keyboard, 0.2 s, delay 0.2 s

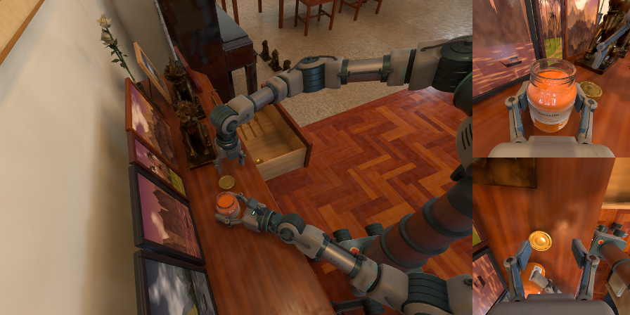R -104 633 462, -8 100 -2, 92 8 39, 73. L -122 648 316, -89 14 43, 43 -1 90, 69. Base. Camera 897, -10 78 62, 99 13 0

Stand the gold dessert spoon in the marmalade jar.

R> d11 f4 w20 k3 e16 j1 x4 L> x9
